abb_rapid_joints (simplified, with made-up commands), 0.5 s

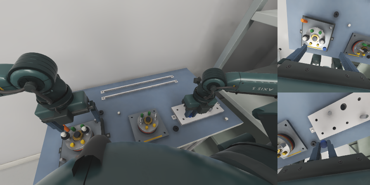R joints 83 89 -103 136 -105 77 -120, 280 -333 90, 0 0 -100, -19 -98 0, 22. L joints 92 39 -89 128 -87 91 -92, 329 109 190, 0 0 -100, -1 -100 0, 107. Torso joints 464. Base. Camera 104 -25 531, 64 -21 -74, -32 -95 0
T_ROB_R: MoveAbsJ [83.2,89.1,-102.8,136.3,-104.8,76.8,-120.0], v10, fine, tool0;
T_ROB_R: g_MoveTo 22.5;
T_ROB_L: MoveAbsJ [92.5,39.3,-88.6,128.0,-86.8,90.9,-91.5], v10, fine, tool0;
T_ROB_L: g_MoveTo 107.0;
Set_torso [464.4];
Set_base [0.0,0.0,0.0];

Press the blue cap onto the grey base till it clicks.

T_ROB_R: MoveAbsJ [85.1,66.9,-110.3,142.3,-111.1,76.5,-99.8], v300, fine, tool0;
T_ROB_R: g_MoveTo 0.0;
T_ROB_L: MoveAbsJ [92.5,39.2,-88.6,128.0,-86.8,90.9,-91.5], v10, fine, tool0;
Set_base [-0.1,-0.1,0.0];
